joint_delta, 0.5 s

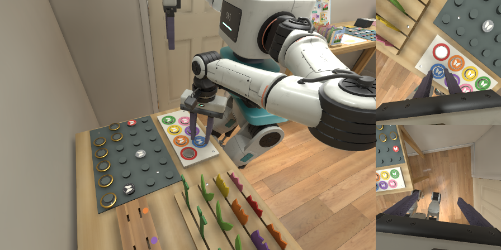R joints 116 40 -88 117 -64 97 -101, 348 -134 1030, 0 0 -100, 0 -100 0, 128. L joints 93 76 -103 142 -98 83 -52, 283 275 837, 0 0 -100, 88 -47 0, 39. Torso joints 310. Base. Camera 398 703 1285, -12 -74 -67, -99 14 2

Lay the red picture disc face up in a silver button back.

R502500502498503502499500 L536373518392563508513508 T498 B500500500
